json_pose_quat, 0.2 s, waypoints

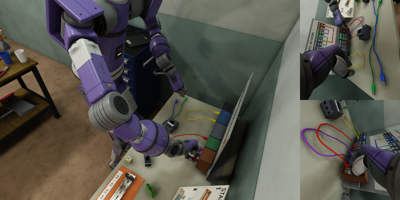R 528 -110 735, 56 2 -83, 0 100 2, 2, tips 17 35 124, 16 60 126, 7 45 63, -10 43 56. L 318 204 787, 43 38 -82, -67 74 0, 7, tips 15 -31 124, 15 -62 126, 7 -43 74, -10 -40 66. Base. Camera 562 -591 1526, -36 62 -70, 85 52 2
{"right": {"position": [0.528, -0.110, 0.735], "rotation": [0.295, 0.001, 0.955, 0.012], "gripper": 0.002, "thumb": [0.017, 0.035, 0.124], "index": [0.016, 0.060, 0.126], "middle": [0.007, 0.045, 0.063], "ring": [-0.010, 0.043, 0.056]}, "left": {"position": [0.318, 0.204, 0.787], "rotation": [0.282, -0.341, 0.890, 0.106], "gripper": 0.007, "thumb": [0.015, -0.031, 0.124], "index": [0.015, -0.062, 0.126], "middle": [0.007, -0.043, 0.074], "ring": [-0.010, -0.040, 0.066]}, "base": [0.000, 0.000, 0.000]}

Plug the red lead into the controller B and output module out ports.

{"right": {"position": [0.529, -0.110, 0.735], "gripper": 0.003, "thumb": [0.017, 0.034, 0.124], "index": [0.016, 0.061, 0.126], "middle": [0.007, 0.045, 0.062], "ring": [-0.010, 0.042, 0.056]}, "left": {"thumb": [0.015, -0.030, 0.125], "index": [0.015, -0.062, 0.125], "middle": [0.007, -0.043, 0.075], "ring": [-0.010, -0.041, 0.066]}}
